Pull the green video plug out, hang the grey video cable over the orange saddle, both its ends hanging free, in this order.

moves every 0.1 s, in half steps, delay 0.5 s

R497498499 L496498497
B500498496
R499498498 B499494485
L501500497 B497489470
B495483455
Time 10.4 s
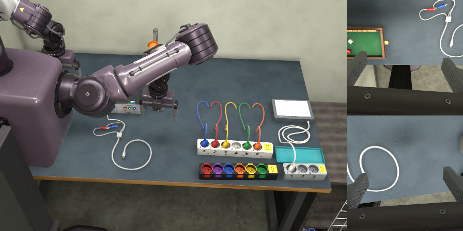C548 R490784501500600500599500486110e517662455 L405747511500600500599500486110e349626490

B494478444
B493475436
B492473431
B492473429
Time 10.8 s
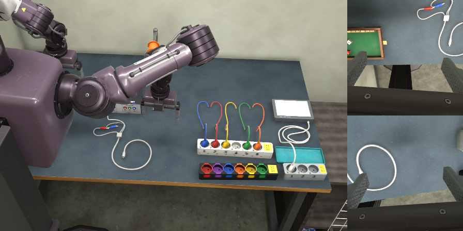C548 R493784498500600500599500483110e519662453 L409747511500600499599500483110e352626490

B492474431
B493476437
B494479445
B496484456
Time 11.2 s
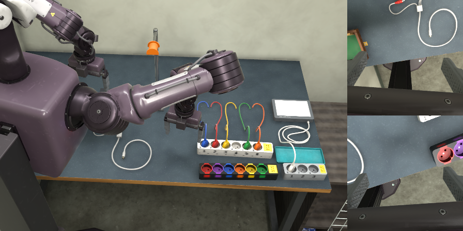C548 R516784474500600500594500466110e531662427 L435747501500600500594500466110e372626492

B497489470
B498494485
hold
hold
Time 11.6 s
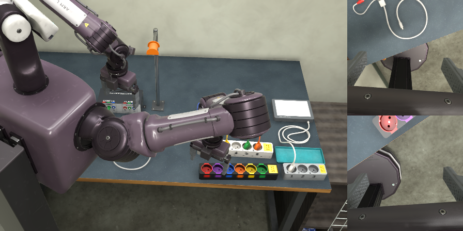C548 R535784443499600500585501447110e541662393 L461747485499600500585500447110e399626489

hold
hold
hold
L494506506503498499497
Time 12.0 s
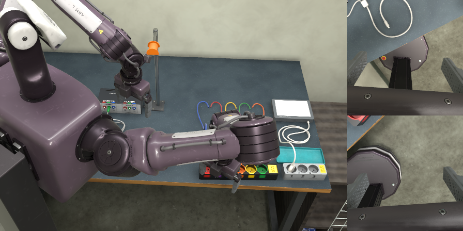C548 R541784430499600500581501441110e543662377 L470747478499600500581500441110e411626486

L483518518506494499489
L471536536509490497500
L463550552514486493478
L456562562517482492500
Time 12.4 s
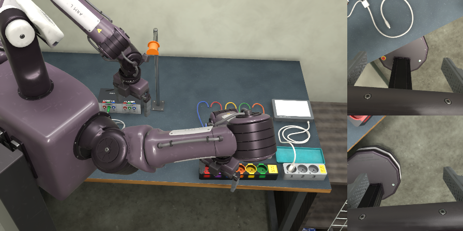C548 R540784430500600500581500441110e543662377 L470747479500600500581500441110e411626486

L454566565519480493485
L451568566520478492500
R498498499 L453568567520478492489e512556554
L452568569520480492500e493580582
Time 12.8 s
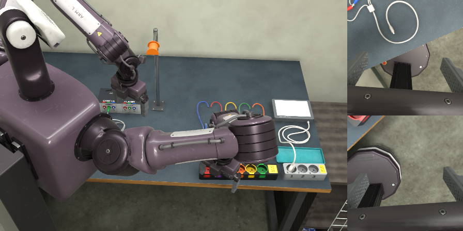C548 R540784430500600500581500441110e543662376 L466753484501600505584502446100e411627487

L450570570520480492490e476594590
L449570569519480493500e466602583
L450568568519480493492e461602573
L451568566519482493500e458600559
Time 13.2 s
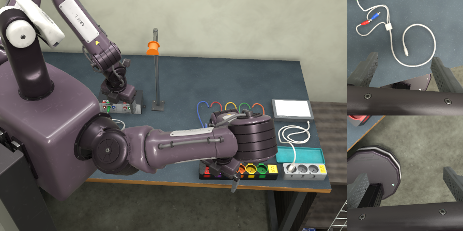C548 R540784430500600500581500441110e543662376 L456768499505598520592504460071e415633493

L455570566518482495490e457596546
L463568562519482493500e470588530
L470560555519482493495e486578517
L483544539516484494500e489564509
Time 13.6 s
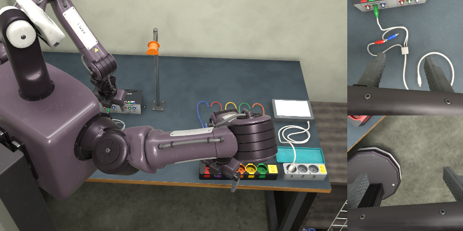C548 R540784430500600500581500441110e543662376 L446783514505594534597504475050e410652511

L494526523511490495500e484550509
L496512509
L497502501501498498500
hold
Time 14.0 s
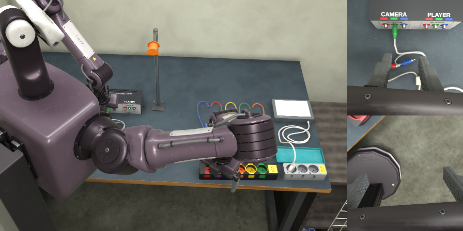C548 R540784430500600500581500441110e543662376 L437799528504588547599502489034e402672521

L498498499500500500500
L498500499
hold
L496504502
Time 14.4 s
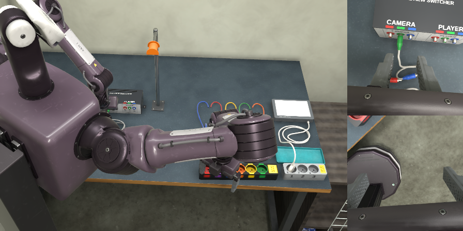C548 R540784430500600500581500441110e543662376 L436804533502585553600500495034e399683523

L494512508e491514503
L491526518500502500500e479526505
L487540527e481532504
L487544530e493530500
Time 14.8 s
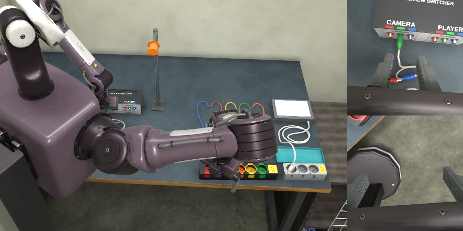C548 R540784430500600500581500441110e543662376 L436804533502585553600500496034e399683523

L491540528
L495534521500502500500
L498524513
L499514509
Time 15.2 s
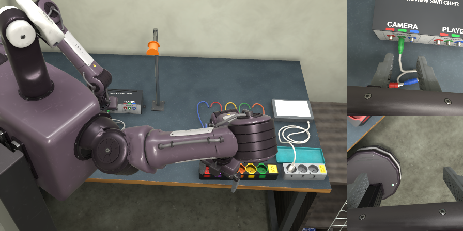C548 R540784430500600500581500441110e543662376 L435808536502585553600500495034e397686523

L498506503
hold
hold
L498498499500500500466
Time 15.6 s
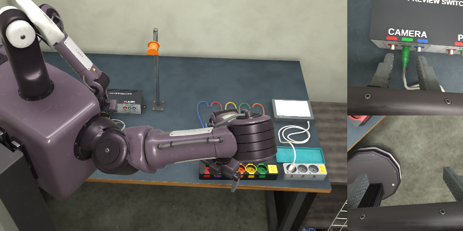C548 R540784430500600500581500441110e543662376 L434817541503585553600501494034e396691523

hold
hold
hold
hold
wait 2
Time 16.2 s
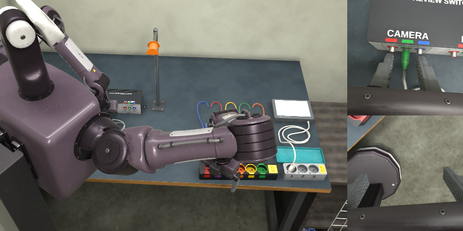C548 R540784430500600500581500441110e543662376 L434818542503585553600500494034e397693523

hold
hold
hold
hold
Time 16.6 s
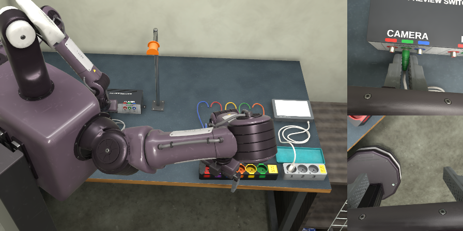C548 R540784430500600500581500441110e543662376 L434818542503585553600501494010e397693523

hold
L496498499
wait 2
L496498492
L495498482
L495498472
L494498462
L494500462
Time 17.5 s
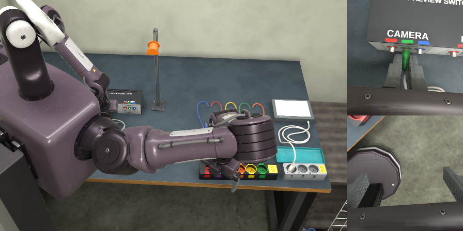C548 R540784430500600500581500441110e543662376 L434818542503585553600500494009e397692523

L496506473
L498516484
L500524493
L499524497
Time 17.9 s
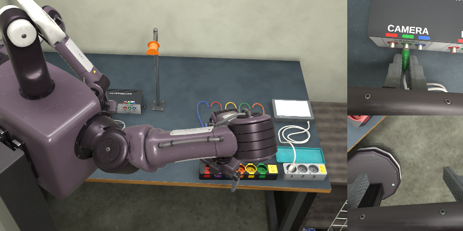C548 R540784431500600500581500441110e543662376 L434818539503585553600500494009e397693523

L499518497
L498510496
hold
hold
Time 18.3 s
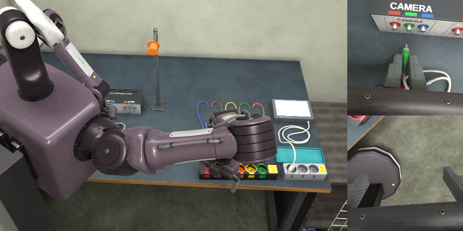C548 R540784430500600500581500441110e543662376 L433821534502585553600501494009e398695522

hold
hold
L497500501500500500517
hold
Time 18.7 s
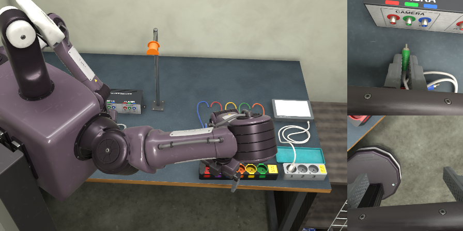C548 R540784430500600500581500441110e543662376 L433824534503585553600500494009e400698521

hold
hold
hold
hold
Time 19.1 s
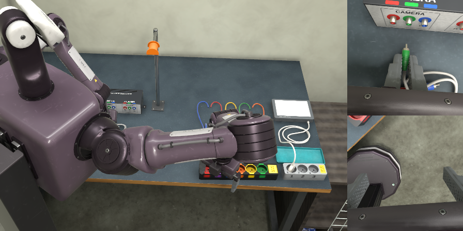C548 R540784430500600500581500441110e543662376 L433824534503585553600501494009e400698521

hold
hold
hold
hold
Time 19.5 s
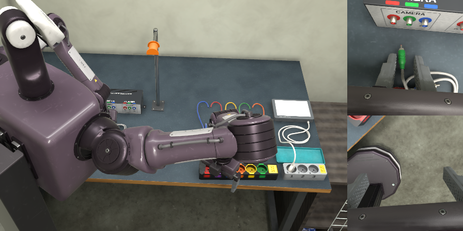C548 R540784430500600500581500441110e543662376 L433824534503585553600501494026e400698521

L498486496
L497472491499498497500
L497448483496488495500
L497430472490476493503
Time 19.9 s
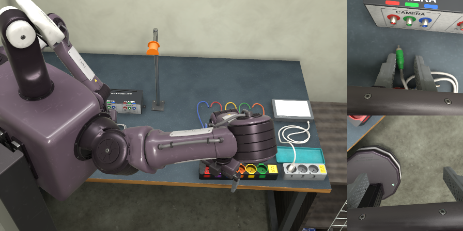C548 R540784430500600500581500441110e543662376 L433824534503585553600501494026e400698521

L502430453485462490500e460486509
L511442433480452487500e466510504
L521460415479452488500e499522497
L531476403481454489500e533526491
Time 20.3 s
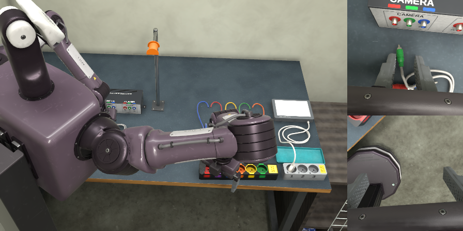C548 R540784430500600500581500441110e543662376 L433820533503585553600499496026e399696522

L539484396481454489500
L540486394481454489500
L537486395482456488500e554506484
L536488396482456488503e557494483
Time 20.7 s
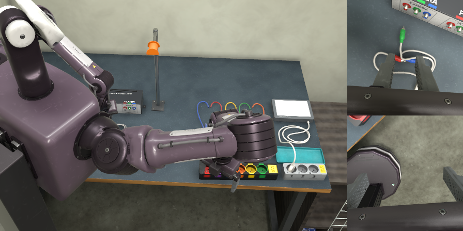C548 R540784430500600500581500441110e543662376 L435806521496591541596492526029e391693524

L536496399482454488500e546508482
L534508402479452488504
L526522426479454488500
L518532452482458488500
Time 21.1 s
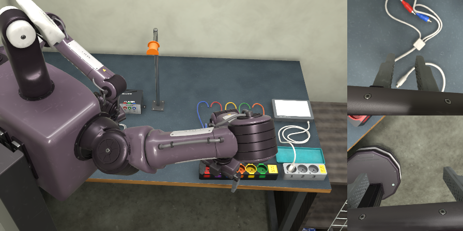C548 R540784430500600500581500441110e543662376 L444803498492596525581491558029e398698521

L508530477488468489500
L500524493493482493500
L497512498497492498500
hold
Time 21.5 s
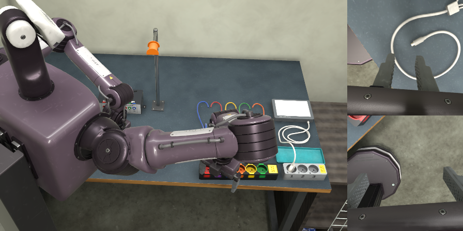C548 R540784430500600500581500441110e543662376 L452803477495599509555495583033e408701518

hold
L498500499
L497502501
L497512498498496499500
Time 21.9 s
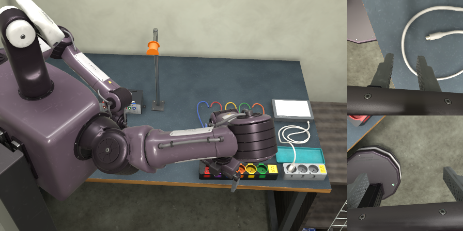C548 R540784430500600500581500441110e543662377 L454809472500600500537500593033e405707517

L498524496498492499500
L499542494500486500500
L502552494500484500500
L501550496501490498500
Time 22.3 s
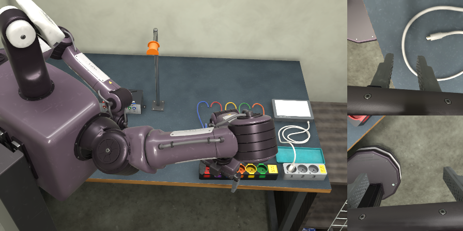C548 R540784430500600500581500441110e543662376 L454809472500600500536500593033e405708517

L497540498
L497532498
L498524499
L497514501
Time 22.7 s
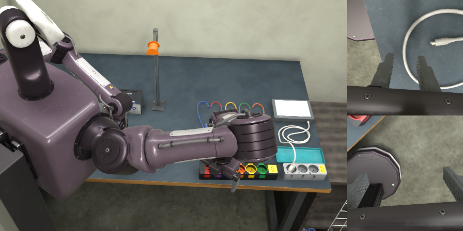C548 R540784430500600500581500441110e543662377 L454817471500600500529500596033e405711515

hold
hold
L498500499500500500467
hold
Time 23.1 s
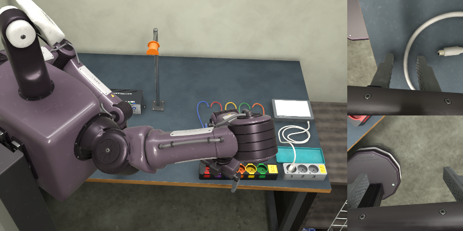C548 R540784430500600500581500441110e543662376 L455825471500600500526500596033e406717513

hold
L497500501
hold
hold
hold
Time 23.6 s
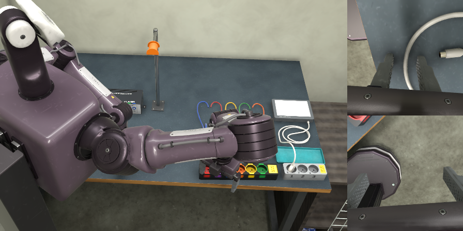C548 R540784430500600500581500441110e543662377 L455826471500600500526500596033e406717512

hold
hold
hold
L497486501
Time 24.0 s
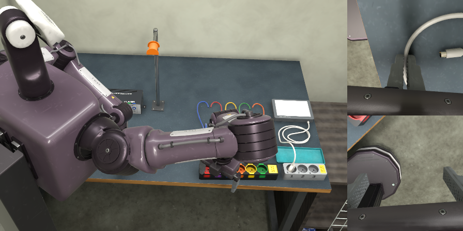C548 R540784430500600500581500441110e543662377 L455826471500600500526500596005e406717512

L499470502500498500500
L506442506498496499500
L510420514500496500500
L517408526500496500500
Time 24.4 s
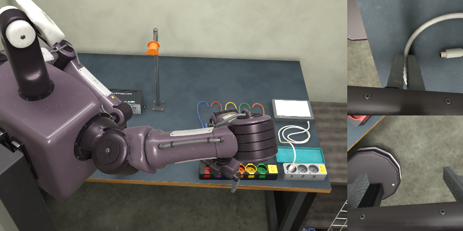C548 R540784430500600500581500441110e543662377 L455826471500600500526500596005e406717512

L524404533500494500500
L528402538499494502500e505438518
L528400538499496502500e514420514
L529400536500496500500e517404511
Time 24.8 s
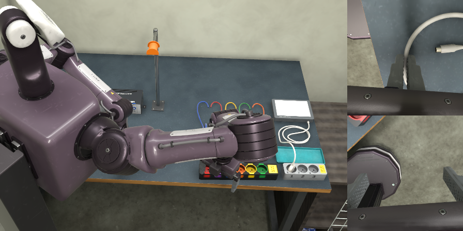C548 R540784430500600500581500441110e543662377 L455820472501600500525500597005e405714514

L528400533500494500500e518396505
L528400531500494500500e515388496
L528398531500494500500e509398489
L528398531500494500500e508404481
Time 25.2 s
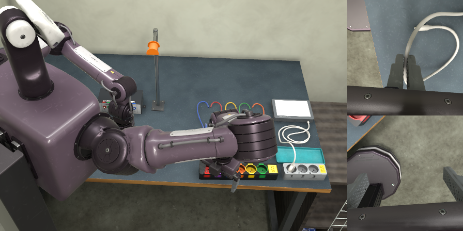C548 R540784430500600500581500441110e543662377 L460799479501600500521500598005e404702519

L528398526500496500500e505416479
L528396523500496500500e503420473
L528396523500494500500e503416466
L528396523e504422462
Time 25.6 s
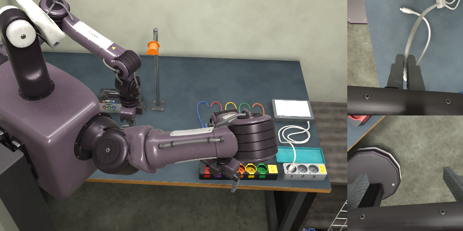C548 R540784430500600500581500441110e543662376 L467777486501600500517500599005e407679520

L527396525500496500500e503428459
L526398529500494500500e506436456
L524402536500494500500e508440452
L519412544500496500500e511448452
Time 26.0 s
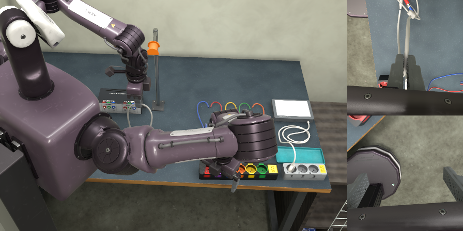C548 R540784430500600500581500441110e543662376 L474754493500600500513500599005e407660515

L513426549500496500500e512464460
L505452542500496500500
L502476530
L499490516500498500500
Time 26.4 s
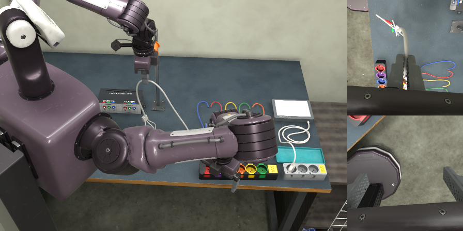C548 R540784430500600500581500441110e543662376 L481732499500600500509500600005e407643507

hold
hold
hold
hold
